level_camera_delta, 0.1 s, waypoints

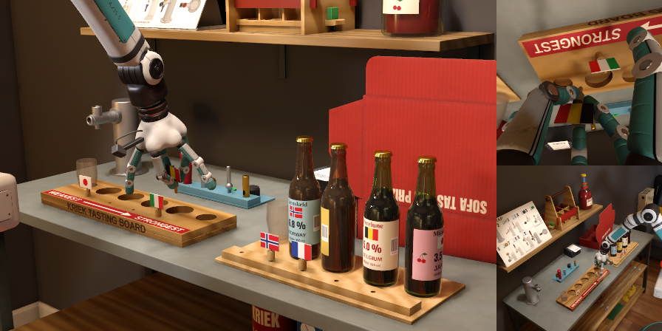R -163 392 1476, 18 95 25, 24 -29 93, 9, tips 0 -13 146, 90 -30 144, 7 10 146, -8 10 146, -90 -29 144. Camera 510, -1 24 97, 100 2 0

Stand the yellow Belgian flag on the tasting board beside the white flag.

R422508572487501506491t500510494i500500500m494493495r505494495l500500500
